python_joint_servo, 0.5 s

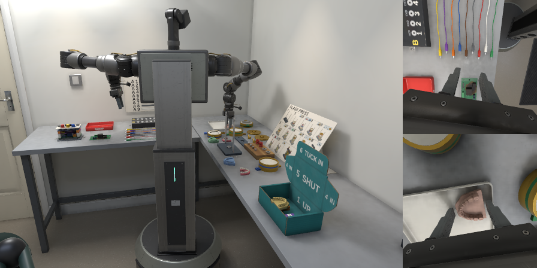R joints 84 42 -121 88 -55 -4 34, 508 -368 26, 0 0 -100, -98 -21 0, 66. L joints 104 73 -109 135 -75 4 62, 350 378 212, 0 -17 -99, -100 0 0, 40. Torso joints 812. Base. Camera -1479 -88 624, 95 -4 -32, -4 -100 0
right.servo_j([1.459, 0.734, -2.110, 1.544, -0.954, -0.066, 0.598])
right.gripper.move(0.066)
left.servo_j([1.812, 1.272, -1.894, 2.358, -1.303, 0.065, 1.076])
left.gripper.move(0.040)
torso.move(0.812)
base.move(0.000, 0.000, 0.000)

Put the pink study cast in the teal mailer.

right.servo_j([1.449, 0.729, -2.121, 1.533, -0.935, -0.070, 0.594])
right.gripper.move(0.062)
left.servo_j([1.813, 1.273, -1.894, 2.358, -1.304, 0.066, 1.075])
